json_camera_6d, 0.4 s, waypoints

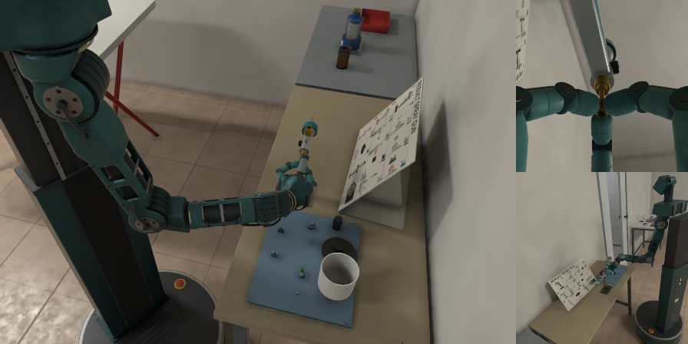R 122 -29 1123, 25 -68 69, -70 -62 -35, 6, tips 0 -11 136, 10 6 136, -10 6 136. Base. Camera 1735, 2 -71 -70
{"arm": {"position": [0.122, -0.029, 1.123], "rotation": [-0.664, 0.401, 0.631, -0.704, -0.619, -0.348], "gripper": 0.006, "thumb": [0.000, -0.011, 0.136], "index": [0.010, 0.006, 0.136], "middle": [-0.010, 0.006, 0.136]}, "base": [0.000, 0.000, 0.000]}

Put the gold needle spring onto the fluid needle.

{"arm": {"position": [0.123, -0.035, 1.129], "rotation": [-0.663, 0.401, 0.632, -0.705, -0.619, -0.347], "gripper": 0.000, "thumb": [0.000, -0.008, 0.134], "index": [0.007, 0.003, 0.134], "middle": [-0.006, 0.002, 0.133]}, "base": [0.000, 0.000, 0.000]}
